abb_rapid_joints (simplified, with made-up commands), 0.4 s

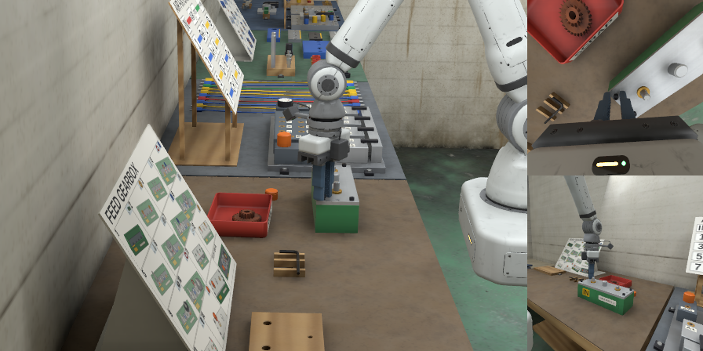R joints -6 19 129 0 32 38, 451 39 83, 0 0 -100, -54 -84 0, 16. Torso joints 525. Base. Camera 408 1660 672, 9 -94 -33, -99 -10 1
MoveAbsJ [-5.7,19.1,129.1,0.0,31.9,38.1], v10, fine, tool0;
g_MoveTo 16.3;
Set_torso [524.6];
Set_base [0.0,0.0,0.0];

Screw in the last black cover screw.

MoveAbsJ [-5.7,19.1,129.2,-0.1,31.7,-17.3], v10, fine, tool0;
Set_base [-0.2,0.0,0.0];
